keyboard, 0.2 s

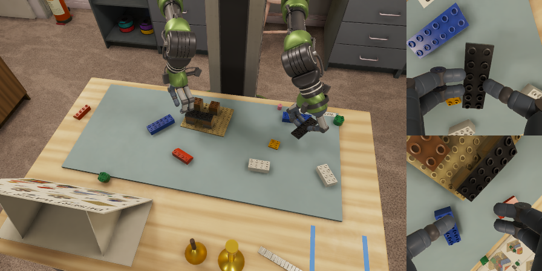R -120 731 665, 5 91 -40, 51 -37 -78, 47, tips 0 -33 129, 12 31 131, -12 32 131. L 273 748 582, 2 100 0, 64 -1 -77, 21, tips 0 19 129, 12 -19 131, -12 -19 131. Base. Camera 816, -5 80 60, 100 6 0

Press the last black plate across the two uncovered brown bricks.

R> a7 s1 i1 e12 l5 x1 L> a41 r5 w18 e8 x15
